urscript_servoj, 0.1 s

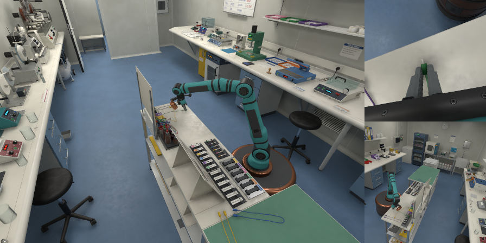R joints 43 19 88 -11 87 -38, 561 -528 25, -29 2 -96, 6 100 0, 10. Camera 1104 882 981, -28 -76 -59, -94 35 -1
servoj([0.7558, 0.3252, 1.5295, -0.1853, 1.5120, -0.6667])
rq_move(231)

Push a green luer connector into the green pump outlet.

servoj([0.7488, 0.2882, 1.4900, -0.1082, 1.4912, -0.6894])
rq_move(254)
